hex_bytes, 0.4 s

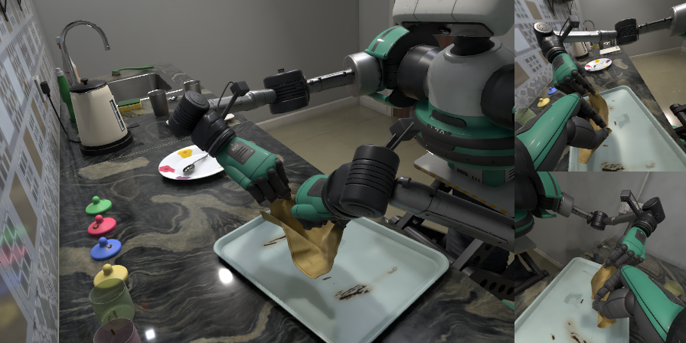R -2 387 630, 38 91 16, 61 -11 -79, 0, tips 14 38 125, 16 52 126, 6 44 68, -10 42 60, -21 40 54. L 78 390 539, 23 91 36, 68 11 -72, 0, tips 15 -39 124, 17 -53 126, 6 -45 63, -10 -43 56, -22 -42 51. Camera 521, -6 47 88, 99 13 0

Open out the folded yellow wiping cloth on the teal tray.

7E98167797D08A0827FFC8008008008008008008008008008008008008008008007DF7F277582C8AD819FFF800800800800800800800800800800800800800800800
